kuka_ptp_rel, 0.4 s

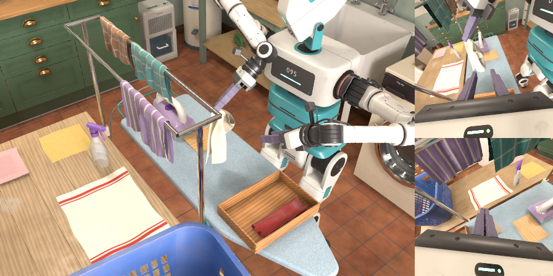R joints 145 12 -112 114 -88 79 139, 474 -56 1194, 71 -19 -68, -54 -76 -36, 2. L joints 123 68 -112 104 -28 65 107, 428 158 1176, 1 -82 -57, -99 8 -14, 40. Torso joints 397. Base. Camera 1276 843 2102, -49 -58 -66, -76 65 -1

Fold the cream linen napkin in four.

R: PTP_REL {A1 -1.61, A2 1.00, A3 1.27, A4 -5.29, A5 6.84, A6 1.91, A7 2.94}
R: GRIP(3.1)
